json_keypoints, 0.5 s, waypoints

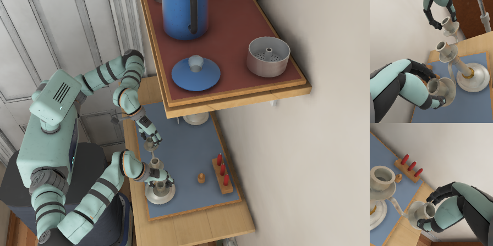R 483 -233 237, 0 -1 -100, 100 5 -1, 38, tips 13 15 104, 20 65 105, 6 65 105. L 445 -37 237, 0 0 -100, -81 58 1, 38, tips 13 -14 104, 20 -65 105, 5 -65 105. Base. Camera 566 -798 1273, 1 63 -78, 100 -5 -3
{"right": {"points": [483.5, -232.3, 357.3, 454.1, -234.5, 237.4, 511.7, -231.5, 237.1], "thumb": [12.7, 14.5, 104.3], "index": [20.1, 65.0, 105.4], "middle": [5.8, 64.6, 105.5]}, "left": {"points": [445.6, -37.6, 356.6, 421.6, -20.3, 236.7, 468.6, -54.2, 236.4], "thumb": [13.0, -14.3, 104.3], "index": [20.3, -64.8, 105.0], "middle": [4.8, -64.9, 104.7]}, "base": [0.0, 0.0, 0.000]}

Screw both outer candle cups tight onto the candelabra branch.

{"right": {"points": [483.7, -235.3, 357.8, 466.7, -249.5, 237.8, 500.5, -220.0, 237.9], "thumb": [12.8, 21.6, 104.3], "index": [20.2, 56.4, 105.4], "middle": [5.7, 61.3, 104.7]}, "left": {"points": [444.7, -38.2, 357.6, 422.6, -39.6, 237.6, 466.8, -37.5, 237.6], "thumb": [13.1, -22.0, 104.3], "index": [20.3, -57.6, 105.0], "middle": [5.6, -57.8, 104.7]}}
